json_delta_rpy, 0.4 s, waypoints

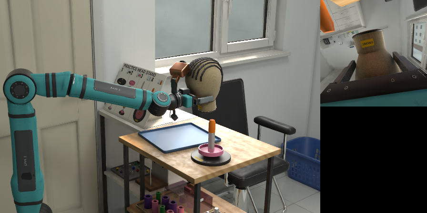R 791 -141 271, 100 6 0, -6 100 1, 106. Camera -309 -1720 817, 47 83 -30, 87 -49 0

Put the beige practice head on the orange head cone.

{"arm": {"position": {"x": -22.1, "y": -78.1, "z": -2.2}, "rotation": {"roll": -0.1, "pitch": 3.7, "yaw": 1.8}, "grip": 0.88}}
